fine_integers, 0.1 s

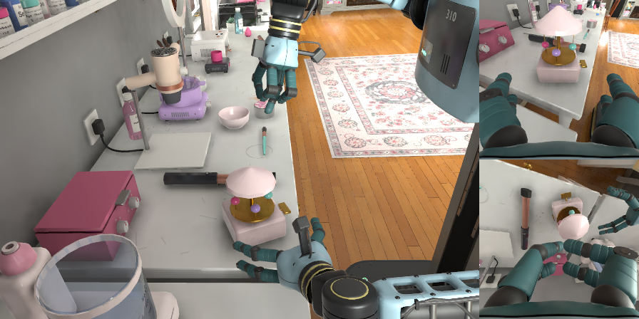R 463 85 1034, 22 20 -95, -27 95 14, 0, tips 1 1 132, 19 13 105, -19 13 106, -19 -13 106. L 450 285 858, 37 -86 -34, -92 -39 -1, 112, tips 19 75 125, 19 -75 126, -19 -75 125, -19 75 126. Camera 460 753 1341, 9 -84 -54, -100 -6 -7
46254,8498,103449,-3668,28561,2557,0,125,76,13224,1857,1299,10540,-1857,1258,10552,-1857,-1258,10553,44977,28536,85786,17983,-11939,12646,11170,1889,7511,12539,1857,-7511,12566,-1857,-7545,12544,-1857,7537,12553

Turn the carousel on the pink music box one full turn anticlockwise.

46117,8364,103509,-3669,28628,2532,35,120,105,13196,1857,1290,10528,-1857,1308,10551,-1857,-1308,10551,44900,28809,86060,17949,-11947,12632,11170,1889,7529,12524,1857,-7460,12541,-1857,-7566,12533,-1857,7590,12523
